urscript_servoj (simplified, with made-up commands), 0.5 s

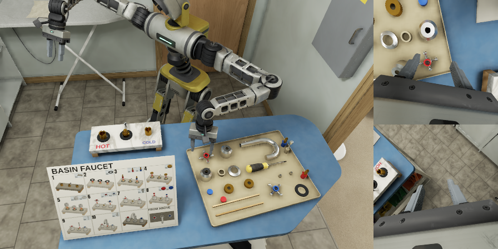R joints 138 65 -124 103 -79 70 20, 498 -318 297, 46 12 -88, 24 -97 0, 52. L joints 95 91 -100 121 -103 83 58, 352 421 109, 13 13 -98, 45 -89 -6, 68. Torso joints 435. Base. Camera 922 748 1040, -52 -38 -76, -63 77 5
right: servoj([2.4154, 1.1288, -2.1566, 1.7901, -1.3704, 1.2200, 0.3571])
right: rq_move(135)
left: servoj([1.6644, 1.5847, -1.7521, 2.1065, -1.7993, 1.4490, 1.0082])
left: rq_move(98)
set_torso([0.435])
set_base([0.000, 0.000, 0.0000])

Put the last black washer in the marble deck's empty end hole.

right: servoj([2.4155, 1.1277, -2.1567, 1.7896, -1.3707, 1.2205, 0.3576])
left: servoj([1.7105, 1.8533, -1.8081, 1.9816, -1.8642, 1.3683, 0.8029])
set_base([0.000, 0.000, 0.0002])
